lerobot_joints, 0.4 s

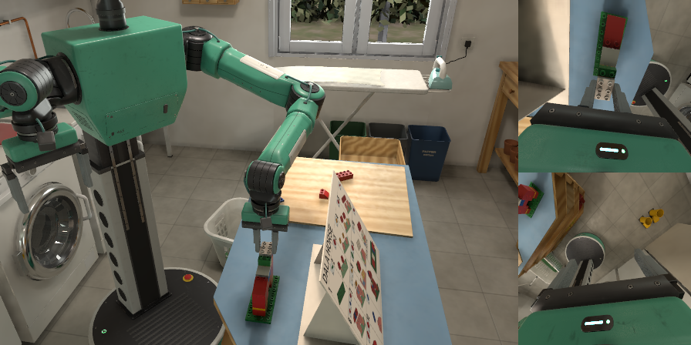R joints 123 74 -107 122 -74 98 -132, 446 -369 412, 0 0 -100, 0 -100 0, 110. L joints 73 19 -90 85 -106 83 12, 602 28 129, 0 0 -100, -82 -58 0, 31. Torso joints 780. Base. Camera 1193 -569 840, -62 60 -50, 71 71 -2
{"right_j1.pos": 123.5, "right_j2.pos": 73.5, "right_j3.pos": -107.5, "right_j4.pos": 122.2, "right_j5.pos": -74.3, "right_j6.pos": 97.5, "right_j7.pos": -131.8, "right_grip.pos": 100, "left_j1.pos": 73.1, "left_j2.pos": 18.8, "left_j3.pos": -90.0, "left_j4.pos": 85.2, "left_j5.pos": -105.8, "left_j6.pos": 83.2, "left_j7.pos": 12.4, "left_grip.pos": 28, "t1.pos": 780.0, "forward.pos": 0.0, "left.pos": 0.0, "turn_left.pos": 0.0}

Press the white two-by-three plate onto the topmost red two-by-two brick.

{"right_j1.pos": 123.6, "right_j2.pos": 73.6, "right_j3.pos": -107.4, "right_j4.pos": 122.3, "right_j5.pos": -74.3, "right_j6.pos": 97.6, "right_j7.pos": -131.7, "right_grip.pos": 100, "left_j1.pos": 73.1, "left_j2.pos": 18.8, "left_j3.pos": -90.1, "left_j4.pos": 85.3, "left_j5.pos": -105.8, "left_j6.pos": 83.2, "left_j7.pos": 12.6, "left_grip.pos": 48, "t1.pos": 780.2, "forward.pos": 0.0, "left.pos": 0.1, "turn_left.pos": 0.0}
